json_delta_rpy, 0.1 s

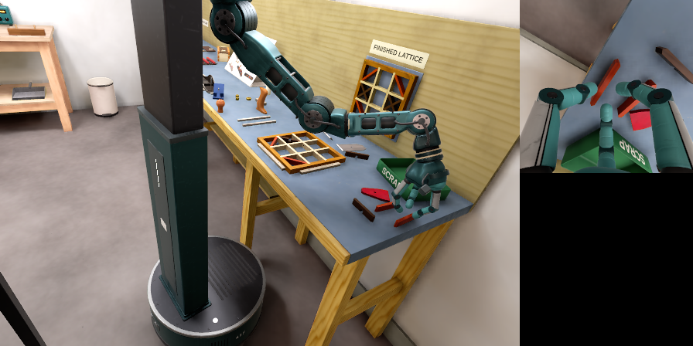R 330 -539 908, 0 0 -100, 14 99 0, 30, tips 0 -23 152, 20 12 152, -20 12 153. Base. Camera -420 -732 1393, 56 62 -55, 78 -62 10

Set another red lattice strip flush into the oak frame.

{"arm": {"position": {"x": -0.8, "y": 0.4, "z": -4.0}, "grip": 0.21}}
